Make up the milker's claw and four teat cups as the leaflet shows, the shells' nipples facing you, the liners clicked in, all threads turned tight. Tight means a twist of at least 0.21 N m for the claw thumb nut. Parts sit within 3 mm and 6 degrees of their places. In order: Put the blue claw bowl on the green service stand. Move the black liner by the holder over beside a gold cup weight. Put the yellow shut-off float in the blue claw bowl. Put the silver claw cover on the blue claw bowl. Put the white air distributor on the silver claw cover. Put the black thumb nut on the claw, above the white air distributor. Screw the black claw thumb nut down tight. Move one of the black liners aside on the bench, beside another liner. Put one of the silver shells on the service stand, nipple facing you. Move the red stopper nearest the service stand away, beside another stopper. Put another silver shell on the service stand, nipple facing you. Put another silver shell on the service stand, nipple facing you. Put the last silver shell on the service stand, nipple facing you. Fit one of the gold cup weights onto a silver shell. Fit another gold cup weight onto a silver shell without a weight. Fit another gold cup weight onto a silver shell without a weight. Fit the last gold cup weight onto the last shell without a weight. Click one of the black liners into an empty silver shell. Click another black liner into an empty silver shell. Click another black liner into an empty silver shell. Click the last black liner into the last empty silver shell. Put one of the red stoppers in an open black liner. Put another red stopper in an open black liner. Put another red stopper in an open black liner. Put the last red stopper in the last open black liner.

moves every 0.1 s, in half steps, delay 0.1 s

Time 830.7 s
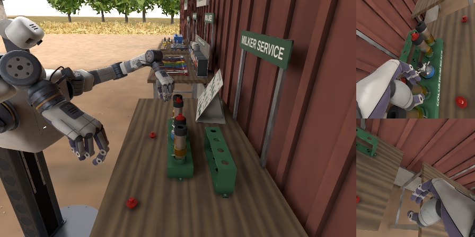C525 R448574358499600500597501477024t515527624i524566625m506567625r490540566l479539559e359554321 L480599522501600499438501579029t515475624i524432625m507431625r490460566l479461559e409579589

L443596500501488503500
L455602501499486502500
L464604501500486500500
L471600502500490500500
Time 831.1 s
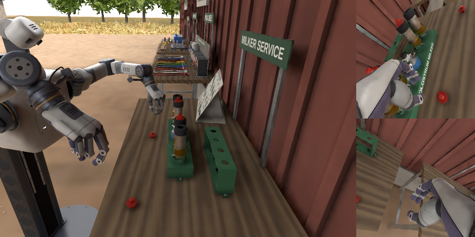C525 R448574358499600500597501477024t515527624i524566625m506567625r490540566l479539559e359554321 L469619522500600499431500572029t515475624i524432625m507431625r490460566l479461559e393574594

L478590501500492500500
L487574500
L494550499
L498528499
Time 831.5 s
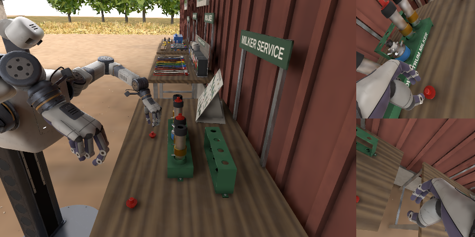C525 R448574358499600499597501477024t515527624i524566625m506567625r490540566l479539559e359554321 L465636522500600500428500569029t515475624i524432625m507431625r490460566l479461559e389572595

L500512500
hold
hold
hold
L502510501
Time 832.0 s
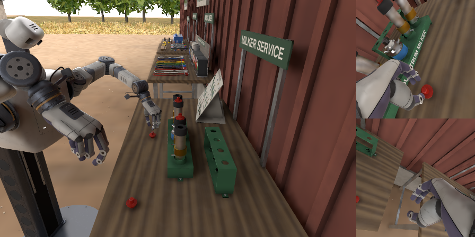C525 R448574358499600499597501477024t515527624i524566625m506567625r490540566l479539559e359554321 L465638522500600500428500569029t515475624i524432625m507431625r490460566l479461559e390572595

L503524499
L503538499
L503542499
L502538501
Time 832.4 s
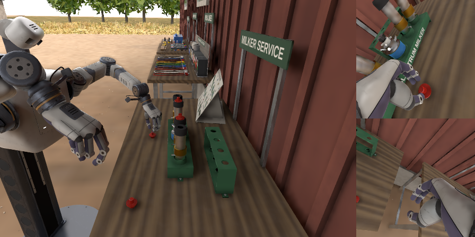C525 R448574358499600499597501477024t515527624i524566625m506567625r490540566l479539559e359554321 L466644522500600500428500569029t515475624i524432625m507431625r490460566l479461559e391573595

L500528500
L500514500
hold
hold
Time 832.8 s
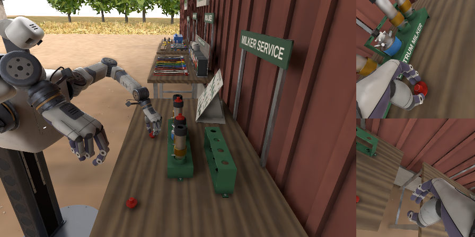C525 R448574358499600499597501477024t515527624i524566625m506567625r490540566l479539559e359554321 L466649522500600500428500569029t515475624i524432625m507431625r490460566l479461559e393575594

Lt500494500i500504500m500505500
hold
Li500504500m500505500
Lt500496500i500504500m500505500
Lt500496500i500504500m500505500
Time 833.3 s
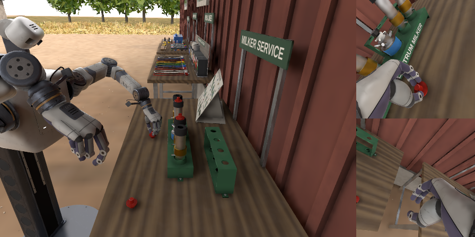C525 R448574358499600499597501477024t515527624i524566625m506567625r490540566l479539559e359554321 L466649522500600500428500569019t515470624i524436625m507437625r490460566l479461559e393575594

Lt500496500i500504500m500505500
Lt500496500i500504500m500506500
Lt499500500i500504500m500501500
Li500505500
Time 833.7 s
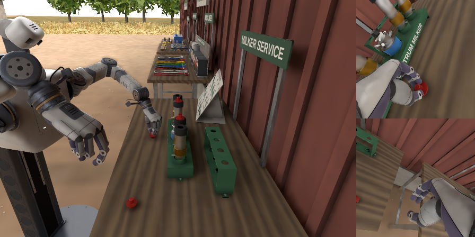C525 R448574358499600499597501477024t515527624i524566625m506567625r490540566l479539559e359554321 L466648522500600500428500569011t515467625i524441625m507442626r490460566l479461559e393575594

Lt500500499i499505500
Lt500497499i499500500m500502499
Lt501491498i499501499m499505498r500500499l500500499
Lt502486496i499503498m499506497r500500497l500500497
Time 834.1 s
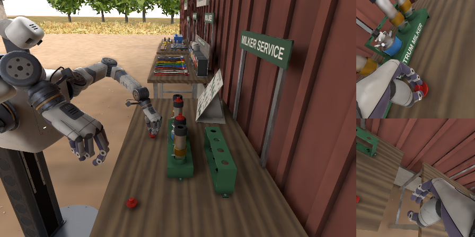C525 R448574358499600499597501477024t515527624i524566625m506567625r490540566l479539559e359554321 L466648522500600500428500569011t515468624i524443626m507442626r490460566l479461559e393575594

Lt501488497i499505498l501500497
Lt501490497r500500497
Lm500505498r500500497l501499498
Ll500500498
Lr500500497l500500498
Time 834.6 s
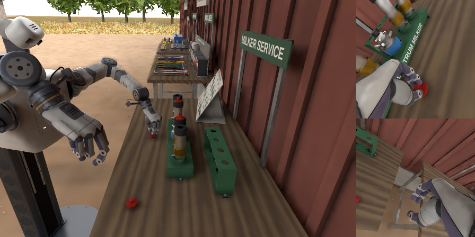C525 R448574358499600499597501477024t515527624i524566625m506567625r490540566l479539559e359554321 L466649522500600500428500569008t515465624i524443625m506442625r490460561l479460555e393575594

Lr500500497l500500498
hold
L500494500t500491497r500499498l500499498
L500480500
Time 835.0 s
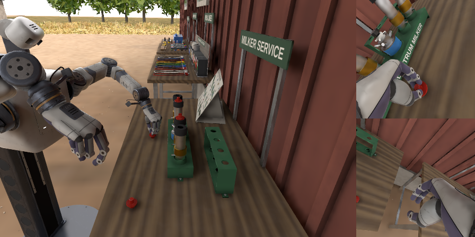C525 R448574358499600499597501477024t515527624i524566625m506567625r490540566l479539559e359554321 L466648522500600500428500569008t515465624i524443625m506442625r491460558l479460553e393575594

L500456500
L502428501r499499499l500499499
L506406505
L515392509
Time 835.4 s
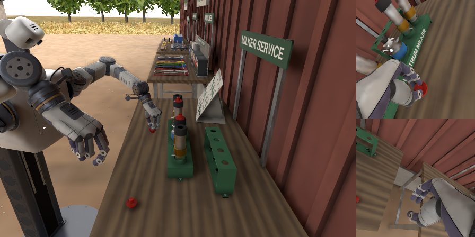C525 R448574358499600499597501477024t515527624i524566625m506567625r490540566l479539559e359554321 L466638522500600500428500569008t515466624i524443625m506442625r490459557l478459552e391573595

L523390513r500499499
L527388517
L533390520
L540392523
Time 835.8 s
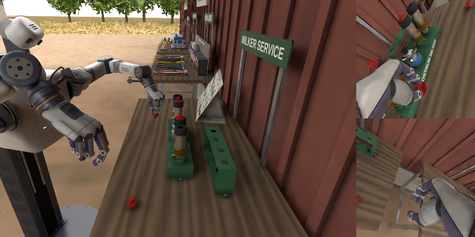C525 R448574358499600499597501477024t515527624i524566625m506567625r490540566l479539559e359554321 L470615525500600500428501569008t515466624i524443625m506442625r490458556l478458551e390572595

L552400531t500489497i499506498m500506498r500499500
L564412538t500490497
Re500500500 L576426546t500489497e572518474
L585438550t501490497i499505498e576510469
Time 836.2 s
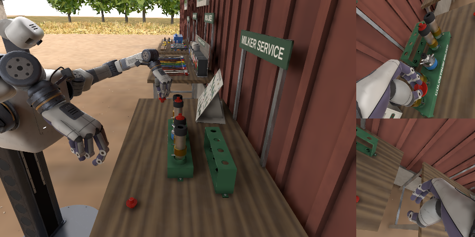C525 R448574358499600499597501477024t515527624i524566625m506567625r490540566l479539559e359554321 L482596532500600499428501569008t514466624i524443625m506442626r490457556l478458551e400576592

L585452550t501488497
L581472549t501487496i499506498m500507497
L562494538t501486496
L533514520
